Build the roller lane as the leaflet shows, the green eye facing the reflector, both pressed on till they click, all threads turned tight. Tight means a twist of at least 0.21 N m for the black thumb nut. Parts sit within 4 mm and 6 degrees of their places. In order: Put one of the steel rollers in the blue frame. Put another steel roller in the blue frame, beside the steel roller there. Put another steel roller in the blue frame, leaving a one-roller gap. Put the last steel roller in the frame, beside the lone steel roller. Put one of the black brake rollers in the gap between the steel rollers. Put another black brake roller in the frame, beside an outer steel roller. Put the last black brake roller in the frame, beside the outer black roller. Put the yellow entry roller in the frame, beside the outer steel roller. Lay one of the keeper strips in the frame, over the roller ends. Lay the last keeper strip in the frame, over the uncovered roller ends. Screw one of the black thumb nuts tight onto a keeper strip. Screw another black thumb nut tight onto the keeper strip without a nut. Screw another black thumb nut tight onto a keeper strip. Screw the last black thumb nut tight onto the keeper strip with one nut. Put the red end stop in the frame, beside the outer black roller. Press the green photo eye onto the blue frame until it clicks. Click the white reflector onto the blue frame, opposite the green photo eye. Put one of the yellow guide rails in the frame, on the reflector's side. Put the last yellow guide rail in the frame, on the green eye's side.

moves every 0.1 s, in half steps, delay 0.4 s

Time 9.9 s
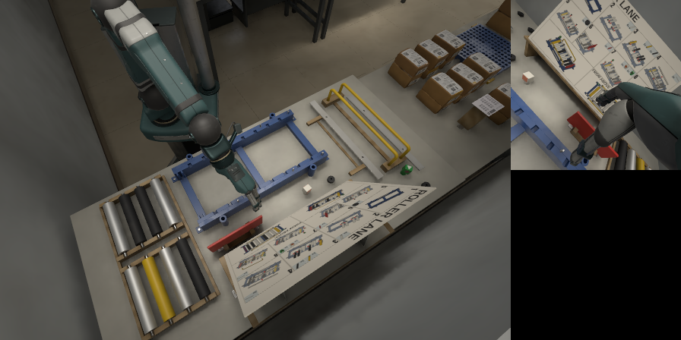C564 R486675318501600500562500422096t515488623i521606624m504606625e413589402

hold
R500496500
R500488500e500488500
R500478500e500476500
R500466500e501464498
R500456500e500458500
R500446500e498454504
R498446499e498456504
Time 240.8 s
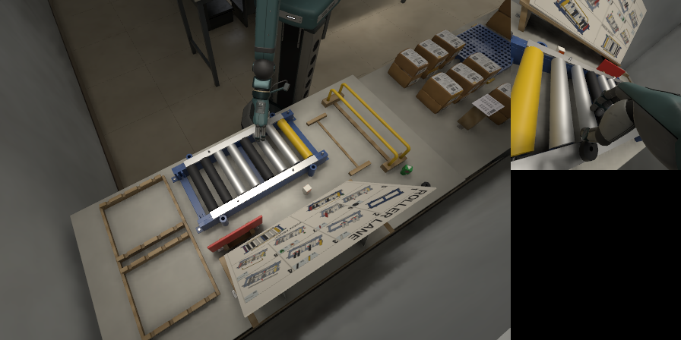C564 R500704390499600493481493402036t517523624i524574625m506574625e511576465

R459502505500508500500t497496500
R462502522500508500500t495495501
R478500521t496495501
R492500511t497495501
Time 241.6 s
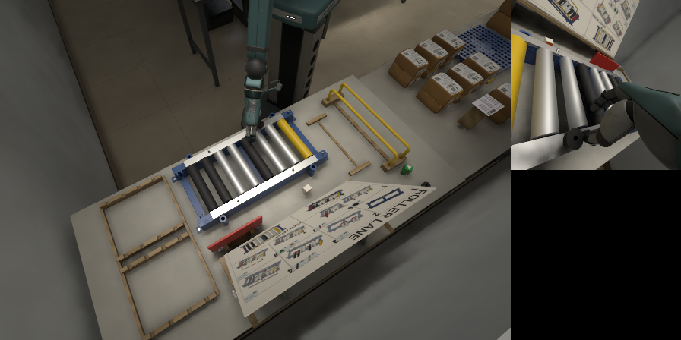C564 R492703392498600493475493403041t513518625i524574625m506574625e507576466

R511500534t502502500
R525500533500496500500t502502500
R537500520500494500500t503501500
R543500497500492500500
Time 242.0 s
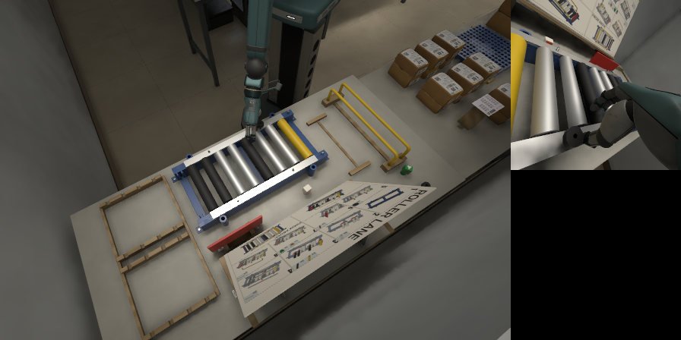C564 R492704393498600493475493403043t513517625i524574625m506574625e507576466

R538498476500492500500t508501500
R519498459t510505500
R498500451t508509499
R476500462500504500500t502511499
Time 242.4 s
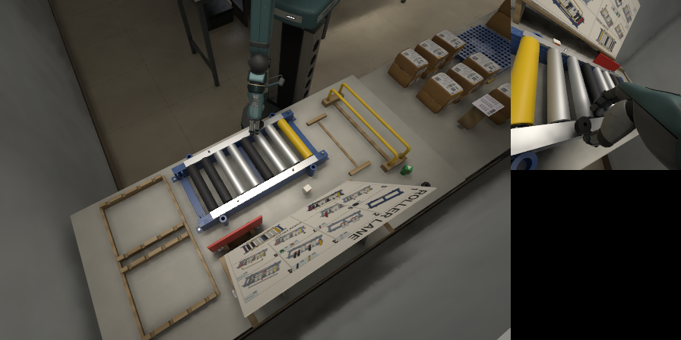C564 R497704398498600493478493403042t509517624i524574625m506574625e509574467

R461500477500506500500t498508499
R459498503500508500500t496504500
R466500523498508500500t495500500
R484500538t496498500
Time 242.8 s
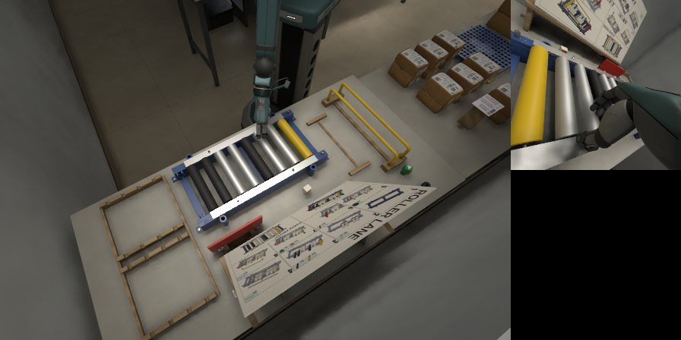C564 R500704391498600493481493402042t521518624i524574625m506574625e510576465

R501502545t496495501
R522502536502496500500t498493501
R539502523502494500500t500490502
R543500497500492500500t503492501
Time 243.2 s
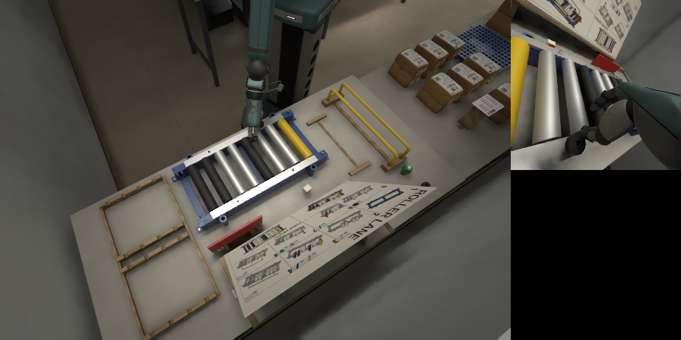C564 R492704392498600493475492403034t517525623i524574625m506574625e507576466

R540500478500492500500t510492502
R523498461t512499501
R502498452t514506501
R475498457498504500500t508511500
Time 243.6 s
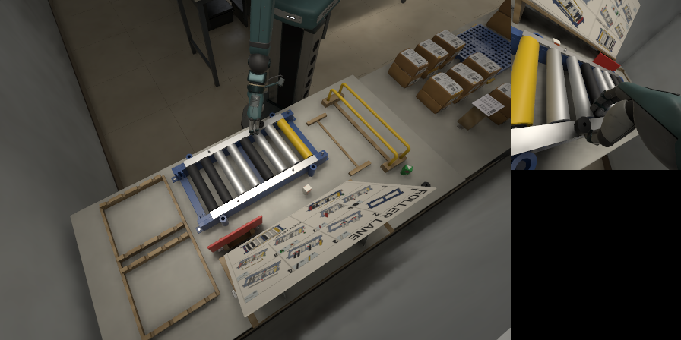C564 R497704398498600493478493403039t506520624i524574625m506574625e509574467

R460500475498508500500t501512499
R457500501500508500500t496510499
R462500520500506500500
R476500520500504500500t491500500
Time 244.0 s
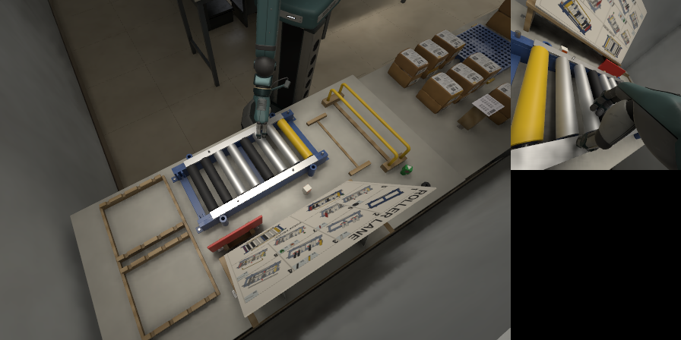C564 R500704391499600493481493402049t521510625i524574625m506574625e510576465

R492502509t492498500
Rt494496500
Rt498496500
R500498500
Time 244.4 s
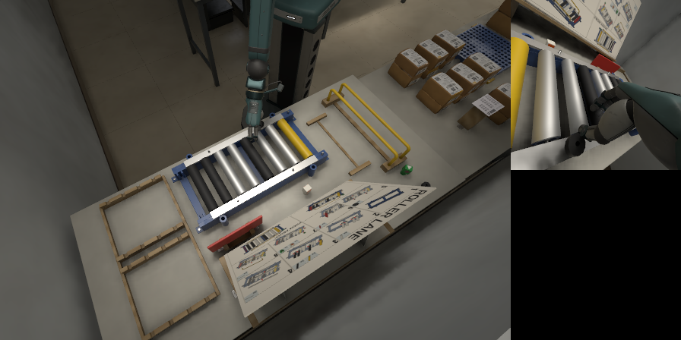C564 R492703391498600493475493403034t521525624i524574625m506574625e507576466

Rt501498501
R498490500500498502500
R496472499501496504500
R503468509502484512500
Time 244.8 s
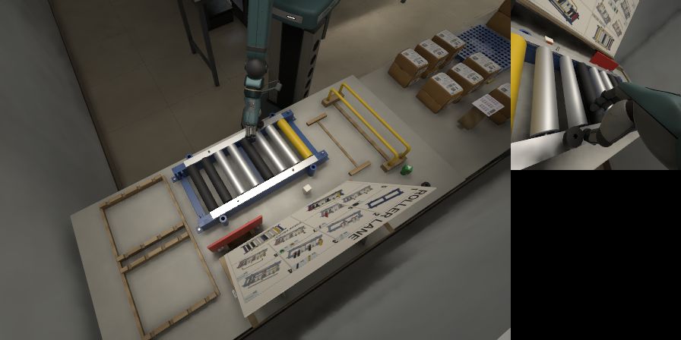C564 R492704392498600493475493403038t514521624i524574625m506574625e507576466

R518484523504466525500
R533502534506452536500
R539508537508446540500
R533514532507454534500
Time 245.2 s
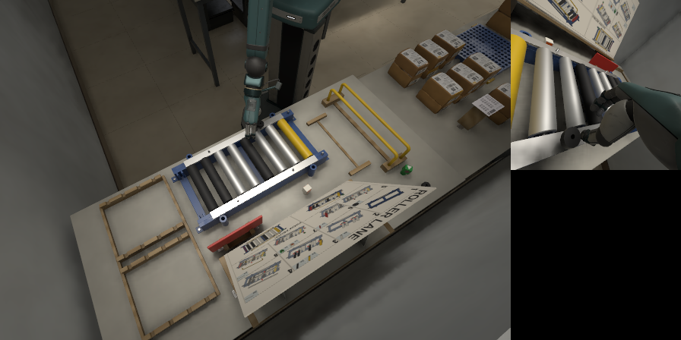C564 R491700392496600493478493403040t515520625i524574625m506574625e507573468

R521528522504468523500
R513530510502484512500
R505518505501494504500
hold
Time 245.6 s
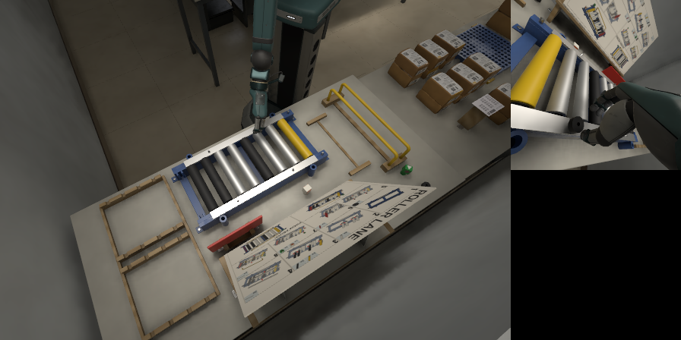C564 R497700399474596492513496401040t515520625i524574625m506574625e511571469

hold
hold
R500500498t506501500i497498500m498498500
hold
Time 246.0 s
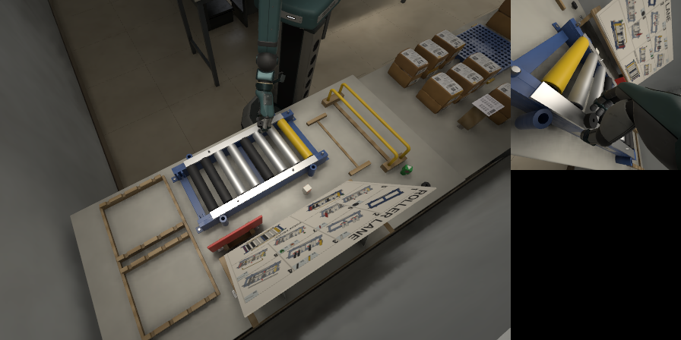C564 R499704401467594491524499403040t515520625i524574625m506574625e512573467

hold
hold
hold
hold
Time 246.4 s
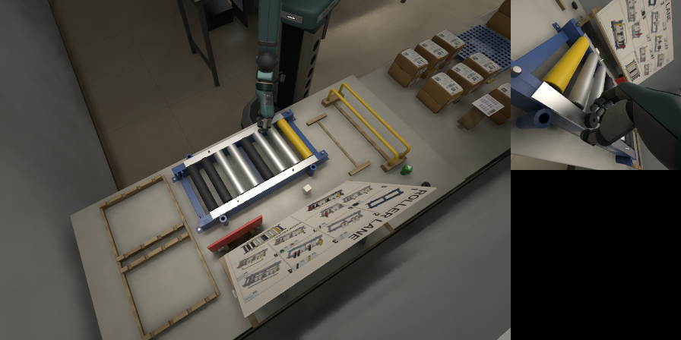C564 R499704401467594491523499403039t518520625i522573625m505573625e512573467

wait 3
Rt499515500i501489501m500486501
Rt502532494i500477493m500478491
Rt503537488i500477492m501478489
Rt504542480i499478491m501480488
Rt504542479i498478490m501480487
hold
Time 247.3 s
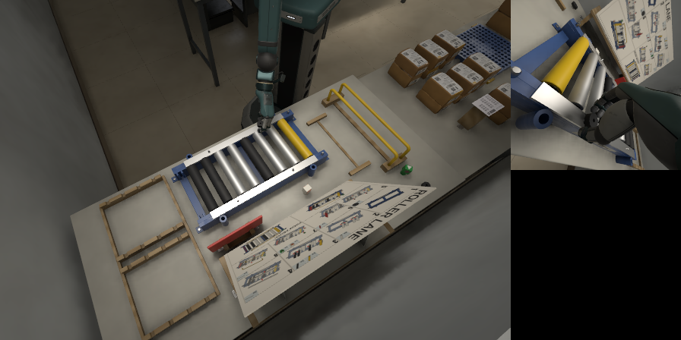C564 R499704401467594491523499403024t520527625i522566626m504565626e512573467

hold
Rt504541480
hold
hold
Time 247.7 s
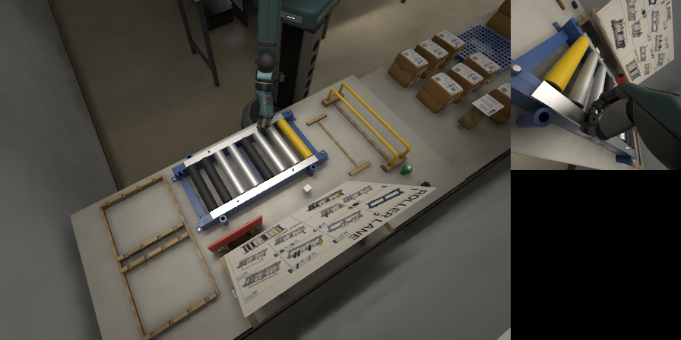C564 R498705401467594491523499403017t521529625i524563624m505558622e512573467

R500498498499510492500
R500498498501520484500
R498498498500528476500
R498498498501536472500
R496498497499540469500
R496498497497542469500
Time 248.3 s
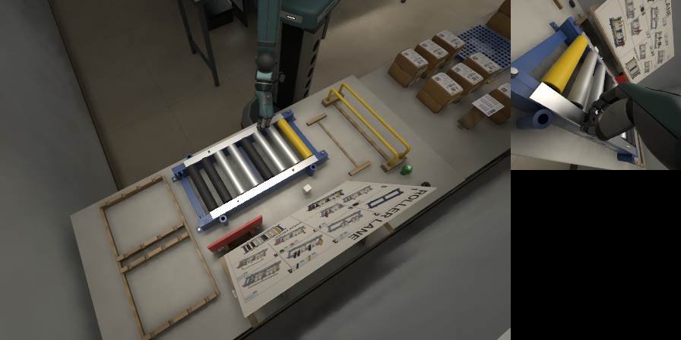C564 R498705401472596494517499401017t521529625i524563624m505558622e511573467

R498498498495542471500
R498500500493542470500
R498500500491542470500
R498500502489544470500
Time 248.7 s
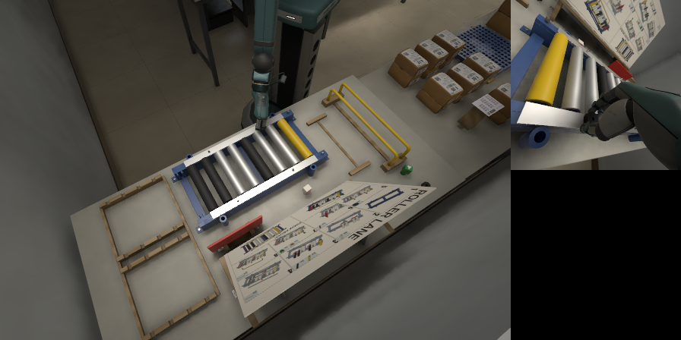C564 R498705401494600499487498401017t521528625i524562624m505557621e510573468

R498500502485542469500t509542480
R498500502483542471500t511542480
R498500502480540472500t513542479
R498502502480536474500t514542480m500483491
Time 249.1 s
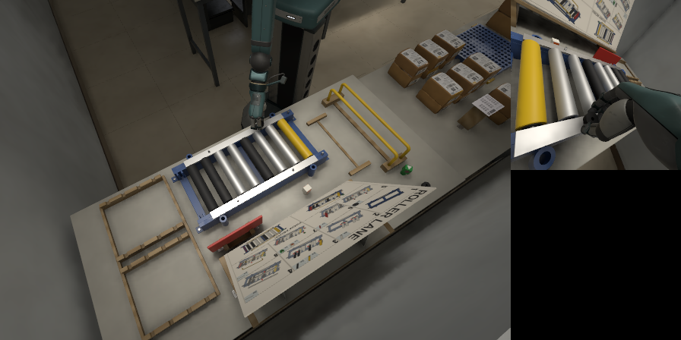C564 R498705401511599494462498408016t518528625i524562624m505557620e508573468

R498502498483530479500t516541480m500486492
R499500496486524484500m500485491
R499500494489514490500
R501500494
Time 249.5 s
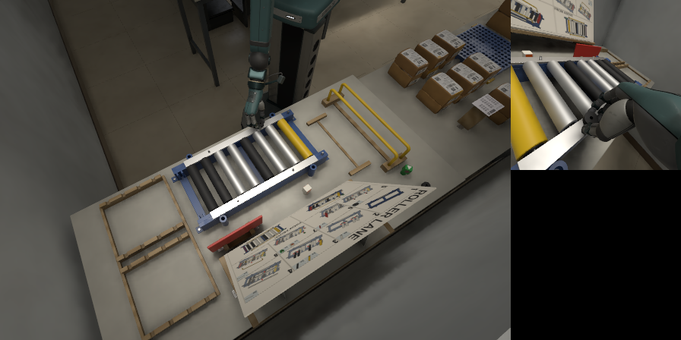C564 R497705402526594478438498421015t517529625i525563624m505554618e507574467

Rt498539481
Rt494539481
Rt489519494i499497498m500504504
Rt480483498i500511498m501515503
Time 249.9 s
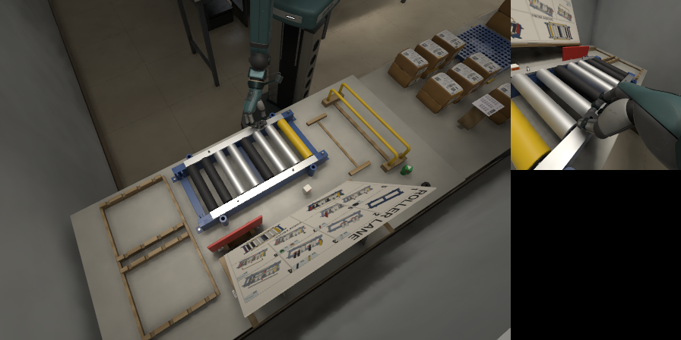C564 R497705402530590469431498428011t531531624i524561624m505553616e506576466

Rt481481497i500511498
R499498492t485484497i499511497m503515502
Rt502489500i500509500m503517502
Rt515497502i501502502m500512502
R498500502t520498502m498504502
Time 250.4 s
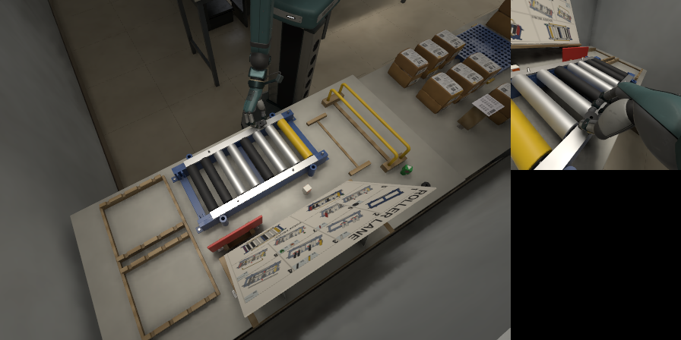C564 R498705402530590469430498428023t518525624i524568623m505559617e506576466

Rt513500501i499496502m497497503
Rt505500500i497497502m498495503
Rm499496503
R504502503m499494504
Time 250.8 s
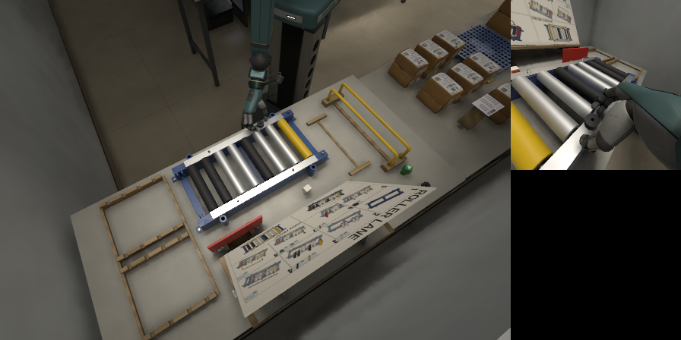C564 R498705401530590468430498428051t521512624i525577623m507578621e506576466

R504504503m498493503
Rm498493502
R504508501504498501500m498494500
R506508501511488508500m499497497
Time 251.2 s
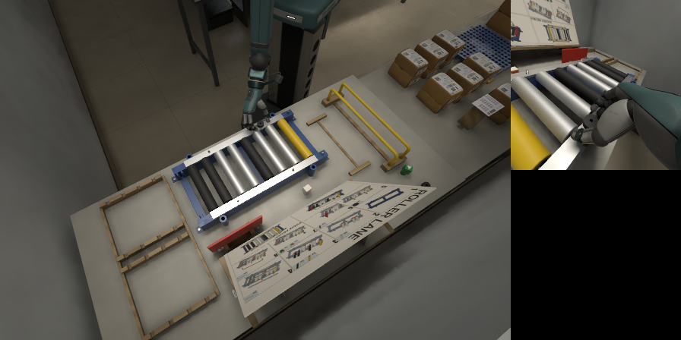C564 R497704401530590468430498429047t529512624i522573625m505574624e506575467

R508506499517476517500m500501496
R509502495522464526500m501507496
R507498493523454534500m502509497
R507498495522446538500m501504501
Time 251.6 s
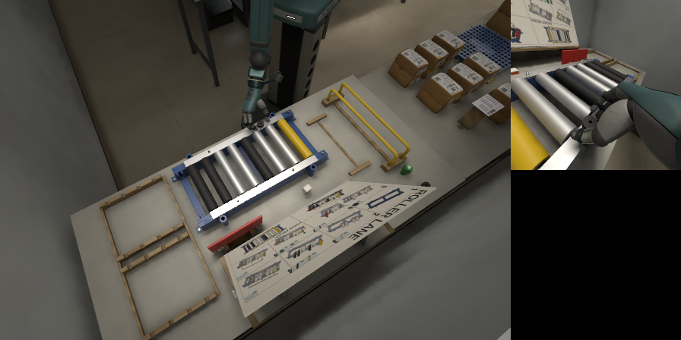C564 R497704401529591469431497427044t529512624i522573625m503569626e506575467

R507498495518444539500i500502500m500499503
R509498495512444538500i500503501
R509500497508444540500i500504500
R508500499503446541500i500501500m500499500
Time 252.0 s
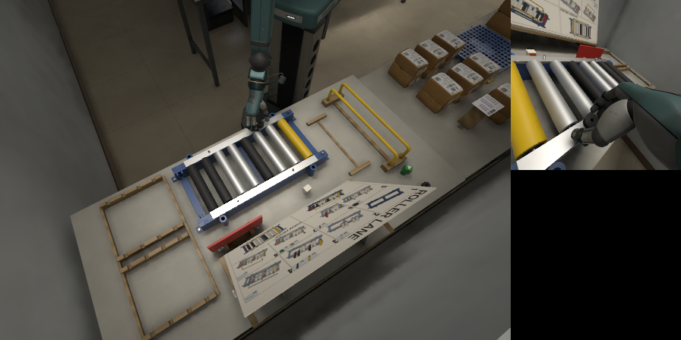C564 R498704401515598489455497411047t530512624i522572625m505576621e508573468

R508502501500448538500i500499500m500499500
R508502503498458534500
R506500503498468526500i500498500m500499501
R502500500498484514500
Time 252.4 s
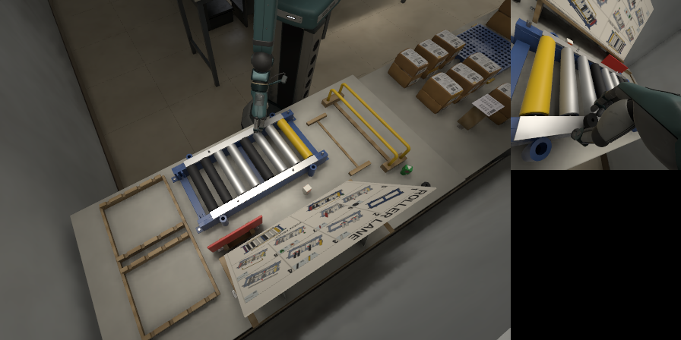C564 R498704401488599498495498400047t530512624i522575625m504574624e510573468

R500500500499494504500
hold
Ri499500500
Rt493506501i499492500m500493500
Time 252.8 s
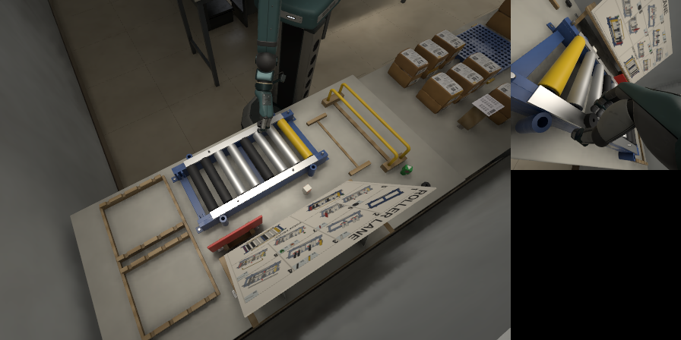C564 R499704401468594491523499403046t530512624i522573625m504573625e512573467

Rt490524501i500485499m500483497
Rt494536494i500477492m500478490
R500500500500500500500t499539489i499478491m501479489
Rt501543481i498478490m501480487
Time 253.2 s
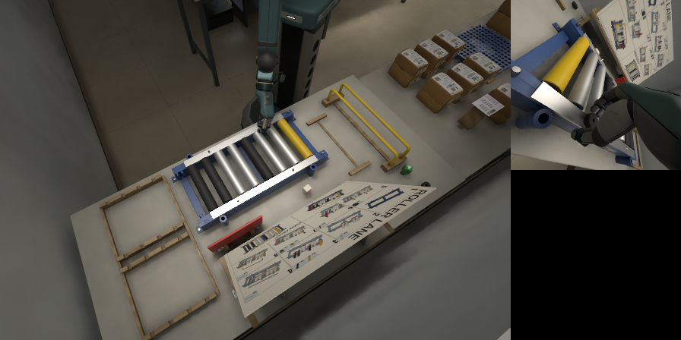C564 R499704401467594491524499403045t529512624i521572625m504572625e512573467

Rt500543480i498478490m501481487
hold
Rm501481487
Rt503542480
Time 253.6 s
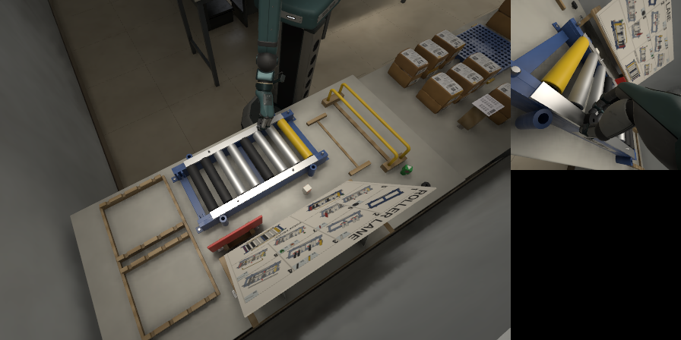C564 R498704401467594491524499403018t521527626i521562624m505558622e512573467

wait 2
R498498500499510492500
R496498499501520484500
R494496499500530476500
R494496499501536472500
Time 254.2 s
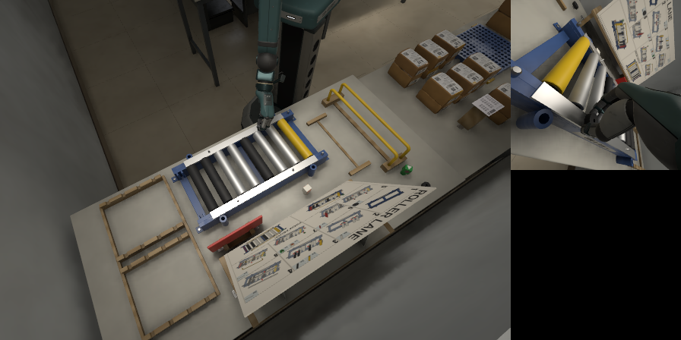C564 R499705401467594491524499403017t519527625i520562624m504558621e512573467

R492498501499540469500
R492498501497542469500
R489498502495542469500
R489500504495542471500
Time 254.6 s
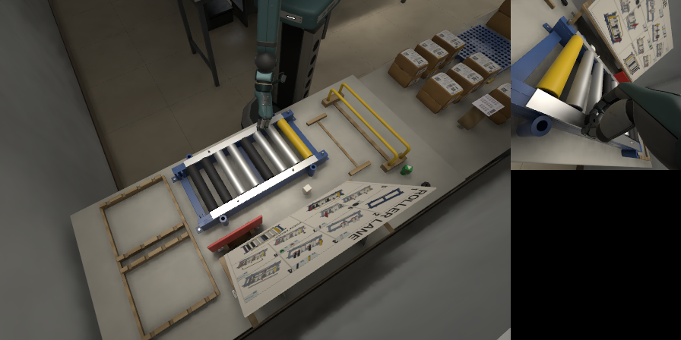C564 R499705401478598497509498400018t516527625i520561624m504558621e511573467

R489500506493544470500
R489502506489544470500
R488502508487542471500
R488502508485542471500
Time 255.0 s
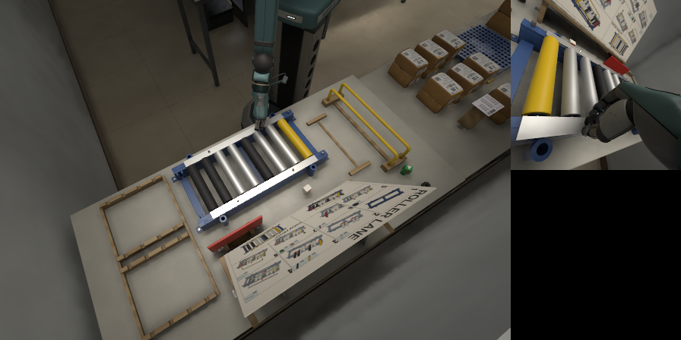C564 R499704400499600498480498402018t515527625i520559623m504559621e510573468

R488504508482540473500t516542481
R488504510482536475500t521541481
R492504509484530477500t523541481
R497504506486522484500i500479490m501483490
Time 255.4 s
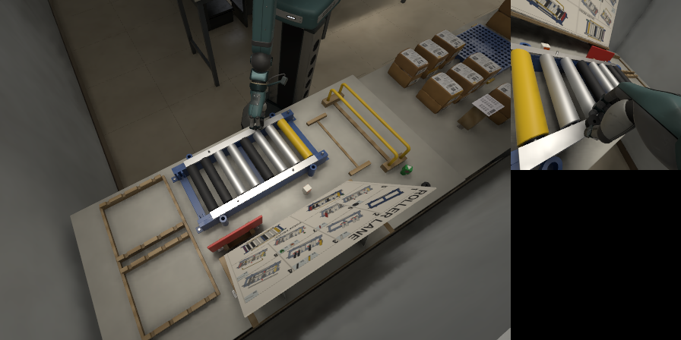C564 R499705400517598488452498412017t510527625i521559623m504559620e508574467

R497504504491514490500
Rm501483490
R500502498
hold
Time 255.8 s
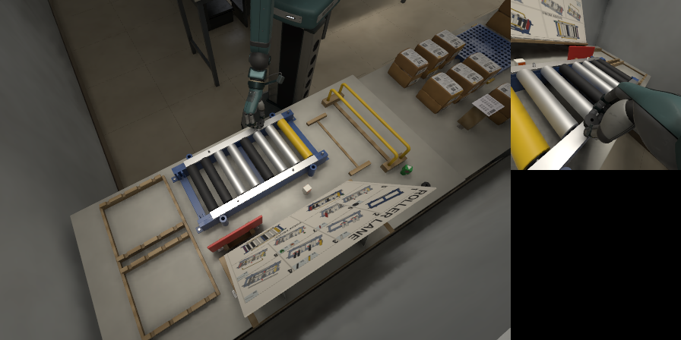C564 R498705401529592472433498426017t513527625i520560624m504557619e507575467

Rt509519494i498495498m500505503
Rt509481499i502512499m500514502
Rt513479498i501511498m501513500
Rt515480498i501511498m502513499
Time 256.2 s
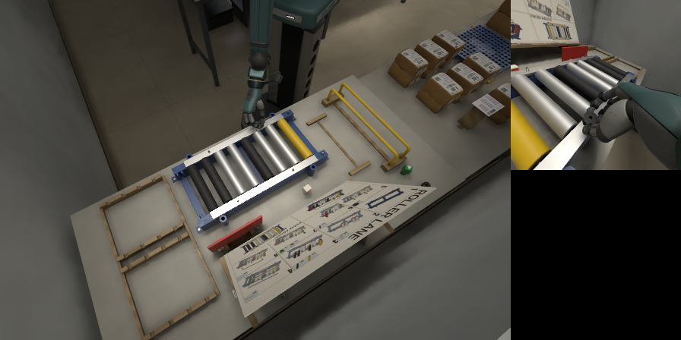C564 R497705402531590469430499428013t516529625i527562624m504552617e506575467

R498502498t500492500i501505500m502514500
Rt492505501i497501502m500511505
R495500503t490510501i495498502m499503505
Rt494509501i494497502m499498505
